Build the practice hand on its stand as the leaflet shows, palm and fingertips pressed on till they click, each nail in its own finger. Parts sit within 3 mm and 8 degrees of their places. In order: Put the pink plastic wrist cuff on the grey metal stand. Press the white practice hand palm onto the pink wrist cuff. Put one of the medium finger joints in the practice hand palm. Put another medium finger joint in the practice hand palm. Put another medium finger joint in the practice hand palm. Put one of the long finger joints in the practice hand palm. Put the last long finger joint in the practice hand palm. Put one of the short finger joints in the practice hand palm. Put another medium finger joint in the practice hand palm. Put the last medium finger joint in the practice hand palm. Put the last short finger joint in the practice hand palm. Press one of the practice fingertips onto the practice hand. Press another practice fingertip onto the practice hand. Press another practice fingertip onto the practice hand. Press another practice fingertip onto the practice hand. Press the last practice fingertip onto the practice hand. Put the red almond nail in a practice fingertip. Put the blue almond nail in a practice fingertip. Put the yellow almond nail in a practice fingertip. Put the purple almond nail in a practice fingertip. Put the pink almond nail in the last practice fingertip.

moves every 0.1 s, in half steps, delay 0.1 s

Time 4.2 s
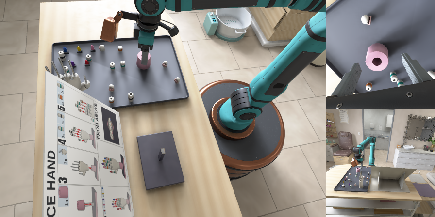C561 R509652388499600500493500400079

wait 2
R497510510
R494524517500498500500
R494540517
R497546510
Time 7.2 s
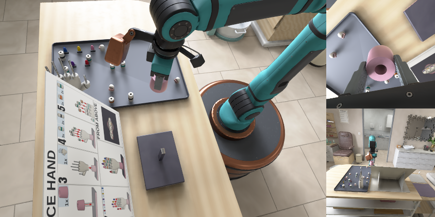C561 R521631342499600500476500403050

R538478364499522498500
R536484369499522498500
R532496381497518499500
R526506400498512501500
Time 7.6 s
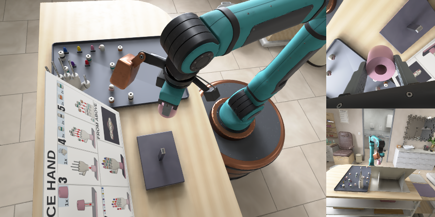C561 R528627317500600501462501407050

R519518433
R512524463
R506518487
R503508497
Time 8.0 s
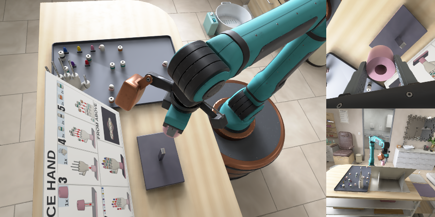C561 R530631308500600500460500408050

hold
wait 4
R501498504
R500498504
hold
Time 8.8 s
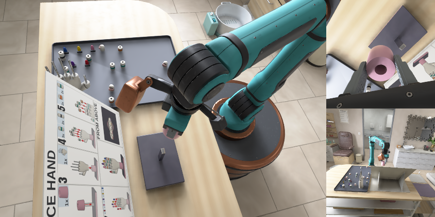C561 R530631308500600500460500408050

hold
hold
R497498486
R489498472
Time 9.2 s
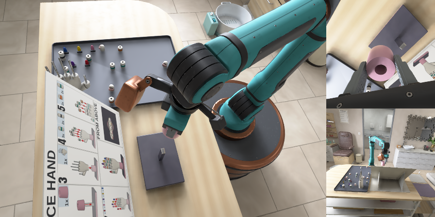C561 R530631308500600500460500408050

R484500457
R480500452
R481502450
R482504453
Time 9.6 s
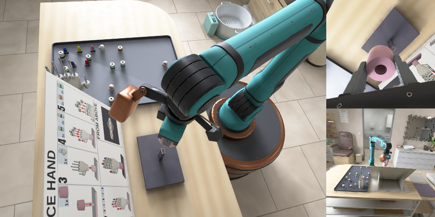C561 R527631301500600500460500408050

R486518464
R492534479
R497548493
R500556500
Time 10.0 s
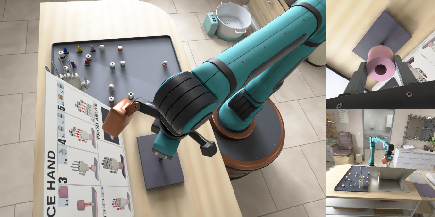C561 R525635295500600500460500408050

R501568502
R501576502
R503580501
R503574501
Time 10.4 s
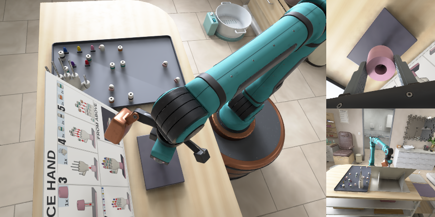C561 R525647295500600500460500408050

R503556501500500500500
R501538502
R501520502
hold
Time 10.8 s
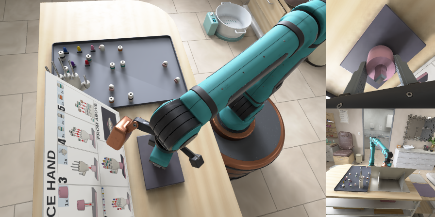C561 R525658295500600500460500408050

hold
R503498501
hold
R503498501500500500518
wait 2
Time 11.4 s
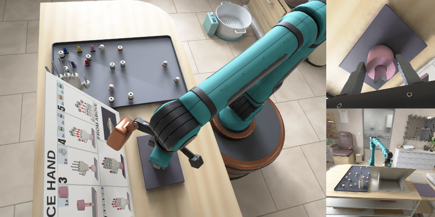C561 R525658295500600500460500408068

hold
R501494502
R501476504
R498454507
R491422521500498500500
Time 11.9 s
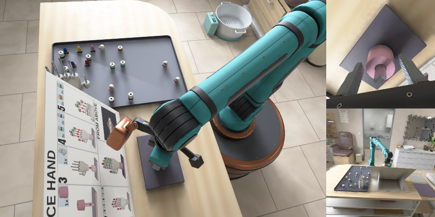C561 R525656295500600500460500408068

R483402539500494500500
R469398563500488500500
R459408584500482500465
R449424601500476500500
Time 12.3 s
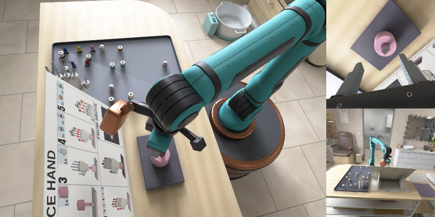C561 R521641302500600500464500407068

R444440611500474500500
R439452615500474500500
R433458616500474500500
R422460609501474502500
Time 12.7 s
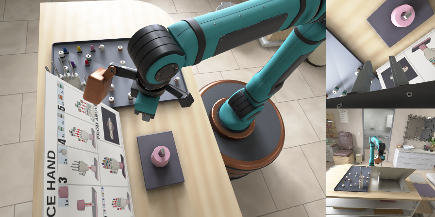C561 R511631320500600500478500402033

R413462602501474502500
R401462589503474501500
R393462579502472499500
R384462566502472499500
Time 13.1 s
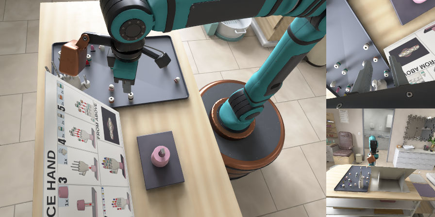C561 R496624337500600500494500400033

R379464553501474502500
R374464540501474502500
R371466532501474502500
R373470527500476500500
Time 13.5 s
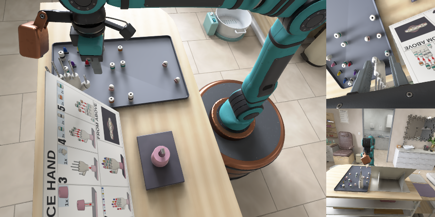C561 R472617346500600500512500401033

R381476524500480500500
R400484519500486500500
R422492515
R452504508
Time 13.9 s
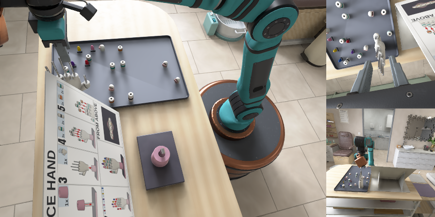C561 R455615349500600500521500402033

R476512505
R494512500501500502500
hold
hold
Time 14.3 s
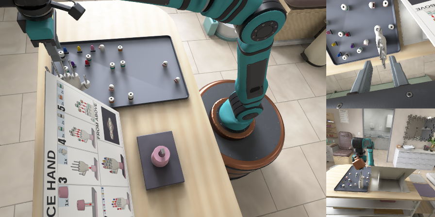C561 R450617350500600500522500402033

hold
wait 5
R504520499
R504544500
R504574500
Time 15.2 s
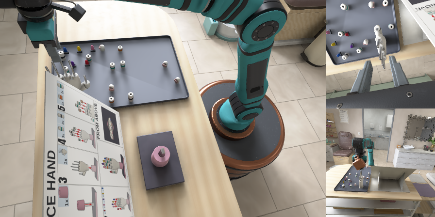C561 R450618350500600500522500402033

R503590501
R502584499
R502566499
R502542499
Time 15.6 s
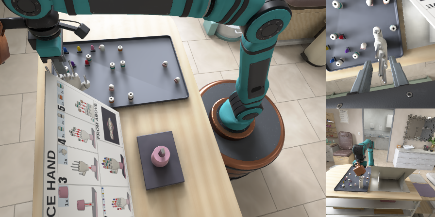C561 R450631350500600500522500402033

R503524501
R503512501
hold
R502498499
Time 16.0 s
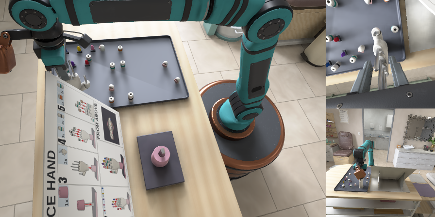C561 R450638350500600500522500402033

R502496499500500500467
hold
hold
hold
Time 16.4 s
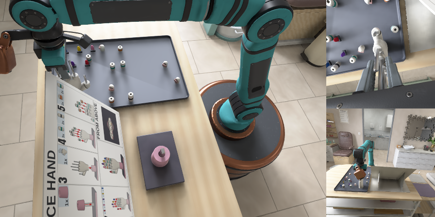C561 R450638350500600500522500402006

R502494499
R502478499
R502454499
R503426501
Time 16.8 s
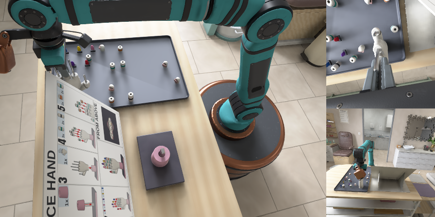C561 R450636350500600500522500402006

R504406500
R515406499
R529418493500504500500
R557436487500514500500
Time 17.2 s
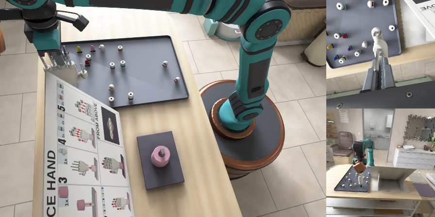C561 R451622350500600500522500402006

R581450482500528500500
R597464478500538500500
R598474477500544500500
R595480479500546500500
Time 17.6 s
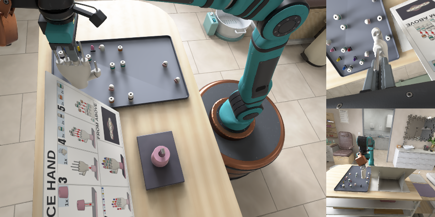C561 R464614347500600500505500400006

R593484480500546500500
R594484477500546500500
R594484473500546500500
R590484468500546500500
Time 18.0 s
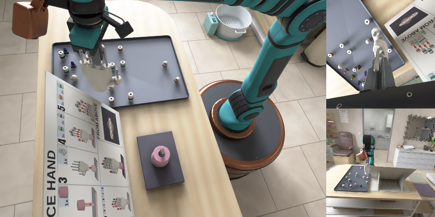C561 R482612343500600500474500403006

R588486460500546500500
R583486453500546500500
R581486448500548500500
R577484443500548500500
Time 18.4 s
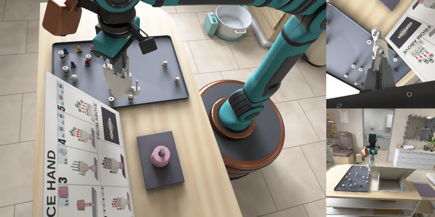C561 R494610336500600500452500412006

R573486438500546500500
R566484432500546500500
R560486428499546498500
R554486424499546498500
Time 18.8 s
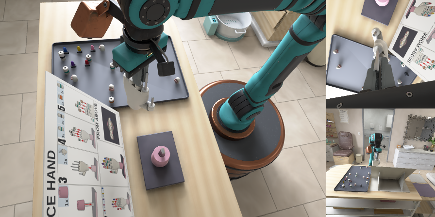C561 R506608326499600500429500429006

R551488421499546498500
R548488418500546500500
R547490416500546500500
R546494414500546500500
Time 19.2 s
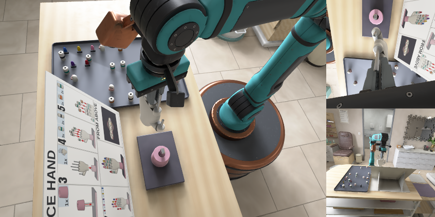C561 R515606312500600500412500452006

R546498412500544500500
R543510417498534501500
R539520427497524499500
R526528451
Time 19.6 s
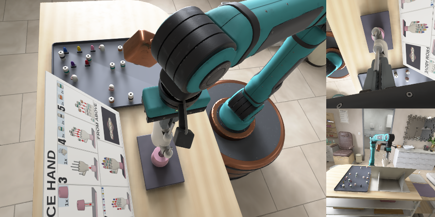C561 R522607297499600501403500474006

R516528475
hold
R504508500
hold
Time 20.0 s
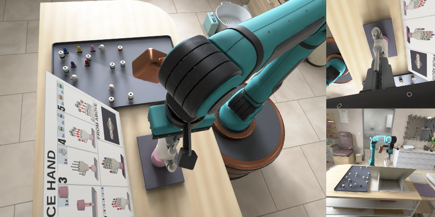C561 R525612292500600500403500478006

R501498504
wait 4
R501496504
hold
hold
R501504504
R501512504501500502500
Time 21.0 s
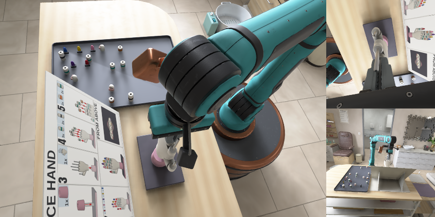C561 R525612292500600500403500478006

R501522504
R501530504
R501538504
R501544504
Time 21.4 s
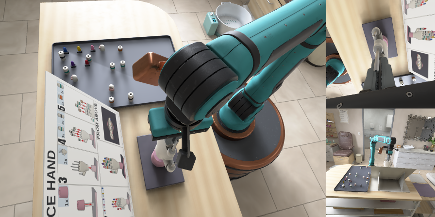C561 R525616292500600500403500477006

R501542502
R501534502
R501524502
R501520502
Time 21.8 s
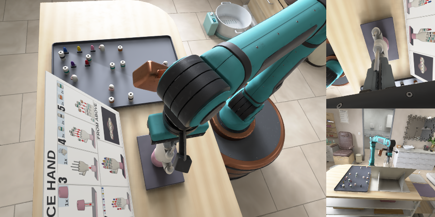C561 R525622293500600500403500477006

R501506502
R501494502
R501490502
hold
hold
hold
R503496503500500500500
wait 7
R501498502500500500530
hold
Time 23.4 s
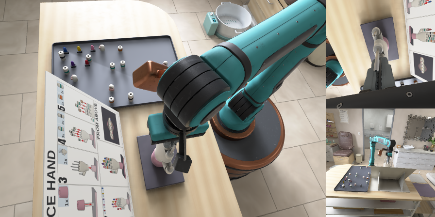C561 R525622293500600500403500477006

hold
hold
R501492504
R501472504
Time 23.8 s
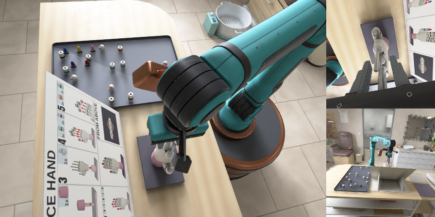C561 R525622293500600500403500477036

R500446504
R499416513501496502500
R496404529503492503500
R492418557505486509500
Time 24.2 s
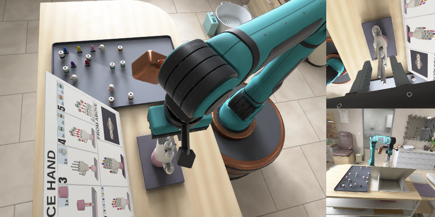C561 R525612294499600500403499476036

R486450580506478511500
R482496603508472514500
R478532616509466518500
R475556619512464519500
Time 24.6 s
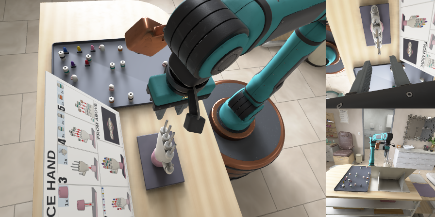C561 R521607310491600503408493461036

R471566620513464518500
R466568618515464518500
R462566619516464520500
R458562619518462519500
